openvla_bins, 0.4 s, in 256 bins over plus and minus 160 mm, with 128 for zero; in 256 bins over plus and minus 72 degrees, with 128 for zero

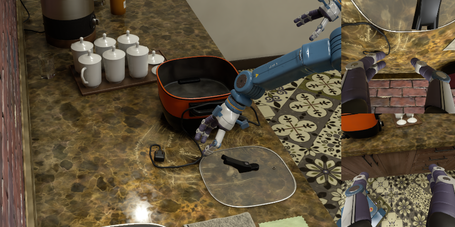R 539 -337 2272, -78 59 21, -19 -54 82, 126, tips 0 -75 146, 12 74 147, -12 74 147. L 101 94 1726, -55 75 37, 15 52 -84, 55, tips 0 36 145, 12 -35 146, -12 -35 147. Camera 1158, 0 -83 -56

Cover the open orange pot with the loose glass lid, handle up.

128 128 128 128 128 128 255 128 128 128 128 128 128 128 128 128 182 124 117 129 111 134 112 128 128 128 128 128 128 128 128 128
